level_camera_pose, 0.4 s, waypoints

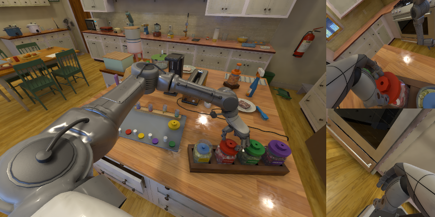R 218 1130 -328, 0 100 1, -23 0 -97, 30, tips 15 28 134, 25 74 135, 6 74 135, -11 74 131. L 322 515 356, -2 100 1, -72 -2 70, 50, tips 13 -17 134, 26 -84 136, 7 -84 135, -11 -43 71. Base. Head 35 40. Camera 1602, 0 65 76, 100 0 0
R555783168500600501477500403030t500500500i500500500m500500500r500500500 L580629339498600501428498570050t500500500i500500500m500500500r500500500 B500500500 E500500

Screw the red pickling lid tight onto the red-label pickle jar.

R555783168500600501477501403030 L580629338499600500400499503050t499500500
